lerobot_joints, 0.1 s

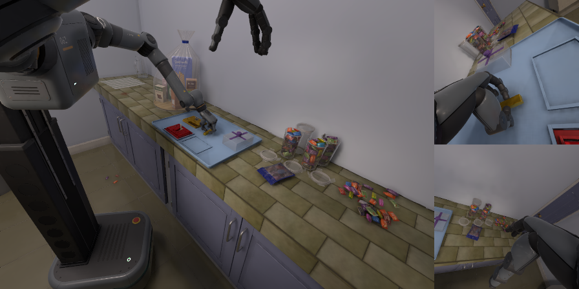R joints 81 78 -44 97 -98 88 -143, 567 -204 1292, 1 0 -100, 100 0 1, 96, tips 17 -11 123, 29 104 124, 6 105 125, -18 105 121. L joints 58 63 -103 84 66 -5 20, 596 298 768, 0 1 -100, -83 55 0, 5, tips 17 -30 107, 25 -58 109, 6 -45 63, -14 -43 56. Torso joints 716. Base. Camera 423 -712 1345, 19 82 -54, 98 -17 8
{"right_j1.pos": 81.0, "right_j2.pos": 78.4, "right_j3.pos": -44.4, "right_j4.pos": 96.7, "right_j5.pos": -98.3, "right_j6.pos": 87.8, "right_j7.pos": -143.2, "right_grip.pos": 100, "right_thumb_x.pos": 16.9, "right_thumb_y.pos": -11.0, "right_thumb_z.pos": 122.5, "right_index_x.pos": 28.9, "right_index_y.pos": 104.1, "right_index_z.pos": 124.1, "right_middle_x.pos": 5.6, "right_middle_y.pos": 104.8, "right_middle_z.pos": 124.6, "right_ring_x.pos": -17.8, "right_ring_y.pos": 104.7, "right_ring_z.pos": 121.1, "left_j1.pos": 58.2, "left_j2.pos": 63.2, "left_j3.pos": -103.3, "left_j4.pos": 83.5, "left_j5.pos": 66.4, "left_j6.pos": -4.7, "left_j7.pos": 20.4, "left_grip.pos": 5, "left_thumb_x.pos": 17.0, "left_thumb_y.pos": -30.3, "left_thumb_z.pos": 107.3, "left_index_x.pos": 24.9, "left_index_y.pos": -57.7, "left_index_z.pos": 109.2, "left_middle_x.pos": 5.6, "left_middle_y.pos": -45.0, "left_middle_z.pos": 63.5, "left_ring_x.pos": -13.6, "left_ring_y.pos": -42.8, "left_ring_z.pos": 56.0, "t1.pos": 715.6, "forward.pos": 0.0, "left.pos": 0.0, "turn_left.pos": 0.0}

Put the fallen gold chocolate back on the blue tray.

{"right_j1.pos": 81.0, "right_j2.pos": 78.4, "right_j3.pos": -44.4, "right_j4.pos": 96.7, "right_j5.pos": -98.3, "right_j6.pos": 87.8, "right_j7.pos": -143.2, "right_grip.pos": 100, "right_thumb_x.pos": 17.0, "right_thumb_y.pos": -11.3, "right_thumb_z.pos": 123.3, "right_index_x.pos": 28.9, "right_index_y.pos": 104.0, "right_index_z.pos": 124.2, "right_middle_x.pos": 5.6, "right_middle_y.pos": 104.3, "right_middle_z.pos": 125.1, "right_ring_x.pos": -18.0, "right_ring_y.pos": 104.8, "right_ring_z.pos": 121.1, "left_j1.pos": 58.1, "left_j2.pos": 63.3, "left_j3.pos": -103.2, "left_j4.pos": 83.6, "left_j5.pos": 66.3, "left_j6.pos": -4.8, "left_j7.pos": 20.4, "left_grip.pos": 0, "left_thumb_x.pos": 18.0, "left_thumb_y.pos": -34.2, "left_thumb_z.pos": 106.3, "left_index_x.pos": 24.9, "left_index_y.pos": -53.7, "left_index_z.pos": 106.2, "left_middle_x.pos": 5.6, "left_middle_y.pos": -45.0, "left_middle_z.pos": 63.4, "left_ring_x.pos": -13.4, "left_ring_y.pos": -42.4, "left_ring_z.pos": 56.4, "t1.pos": 715.6, "forward.pos": 0.0, "left.pos": 0.0, "turn_left.pos": 0.0}
